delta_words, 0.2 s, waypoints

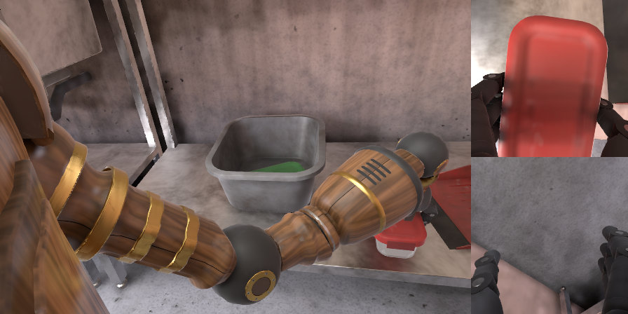R 431 474 59, 0 100 0, -53 0 85, 126, tips 0 -75 145, 23 74 147, 0 74 147, -23 74 147. L 287 509 509, 8 94 34, 98 0 -22, 85, tips 0 57 145, 23 -49 146, 0 -46 146, -23 -46 147. Camera 572, -7 51 86, 99 13 0

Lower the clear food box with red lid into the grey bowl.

L left 4 up 28 away 7 tipaway 0 close 15t500490501i500508500m500506500r500505500
